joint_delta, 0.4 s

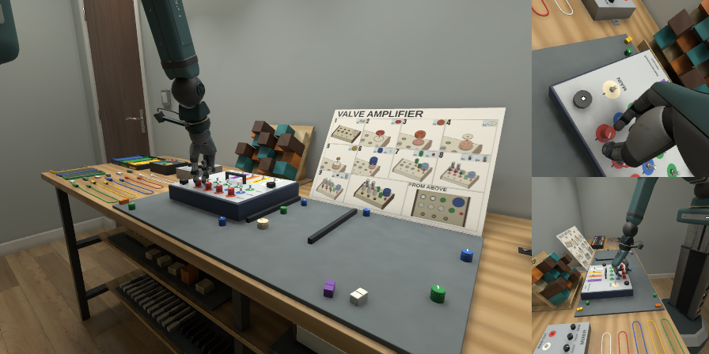R joints 7 61 98 1 0, 583 -51 84, -29 4 -96, 95 -12 -29, 11, tips 15 28 124, 15 65 125, 7 44 75. Torso joints 818. Base. Camera -104 -406 266, 94 23 -23, 24 -97 -1

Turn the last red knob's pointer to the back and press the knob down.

R497497506497495499t500500500i500500500m500500500 B500500500
